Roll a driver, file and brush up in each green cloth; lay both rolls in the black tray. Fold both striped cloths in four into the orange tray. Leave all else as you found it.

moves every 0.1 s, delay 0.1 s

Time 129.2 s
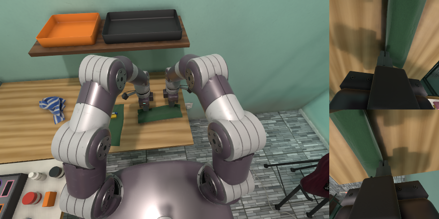C556 R510668370500600500490500599002e527565320 L475668364500600500510500401002e464562315 E494556

R499503504 L499502504
R500505503 L499505503
R500506502 L499506502
R500506501 L500505501
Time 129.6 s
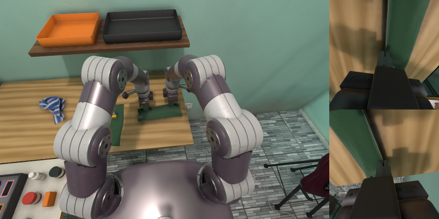C556 R510670372500600500490500599002e527567322 L475670366500600500510500401002e464564317 E494556

R500505500 L500505500
R500504500 L500505499
R500504499 L500504499
R500504499 L500503500
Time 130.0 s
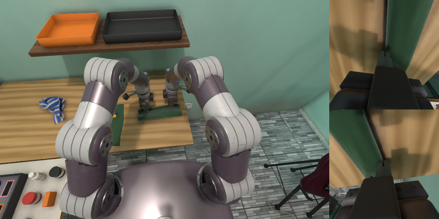C556 R510673372500600500490500599002e526568323 L475672366500600500510500401002e464565318 E494556

R500503499 L500502500
hold
hold
hold
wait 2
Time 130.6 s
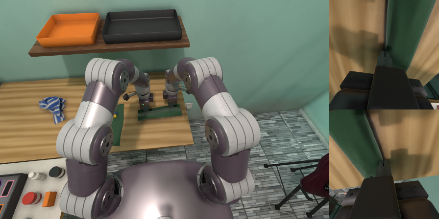C556 R510674372500600500490500599002e526569323 L475673366500600500510500401002e464566318 E494556

R500500500 L500501499
R500501501500500500516 L500502500500500500516
R500501503 L499501503
R499501505500500500507 L499500506
R499500504 L499499505
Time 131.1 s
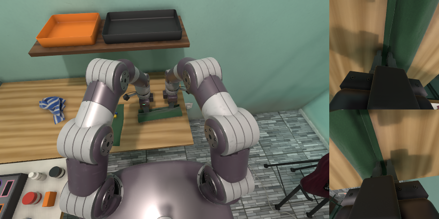C556 R510675373500600500489500599020e526570325 L474674367500600499510499401018e464567320 E494556

R500499503 L500499503501500500504
L500499501
R500499501 L500499501
R499500504 L499499503
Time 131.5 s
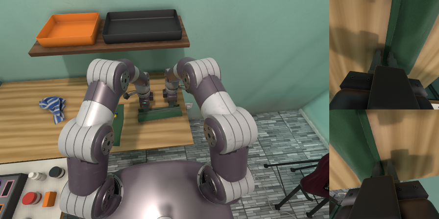C556 R510675375500600500489500599020e526571325 L474674369500600500510500401022e464567320 E494556

R499500506 L499500505
R499500506 L499501506
R500500505 L500501506
R500501505 L500501505
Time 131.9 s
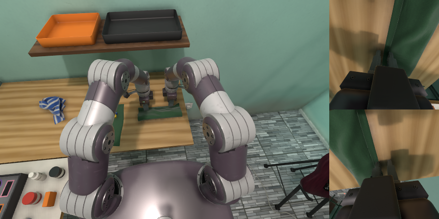C556 R509675377500600500489500599020e526573327 L474674371500600500510500401022e464569321 E494556

R499502504 L499502504
R499501504 L499501504
R499501505 L499501505
R500501506 L499501506
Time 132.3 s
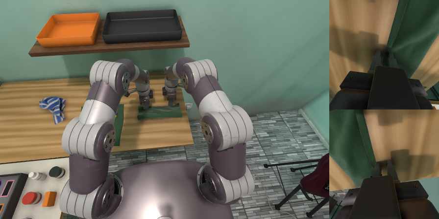C556 R509676380500600500489500599020e525575329 L474675374500600500510500401022e464571323 E494556

R500501505 L499500506
R500500505 L499501506
R500499505 L499500505
R500494503 L499494503
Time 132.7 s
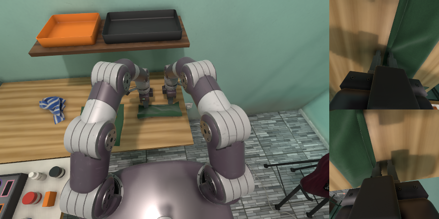C556 R509676383500600499490501599020e525576330 L473675376500600500510500400022e464573324 E494556

R500487500501500500506 L500488500500500500504
R500482492 L501482492
R501481485500500500504 L502480485500500500504
R502480483 L502480482
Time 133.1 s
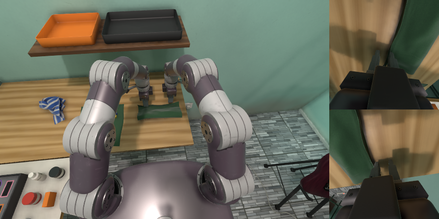C556 R509670381500600500490500599030e526570326 L474669374500600500510500401030e464567320 E494556

R501482484 L501482484
R501490490 L500490490
R500496496 L500497496
hold
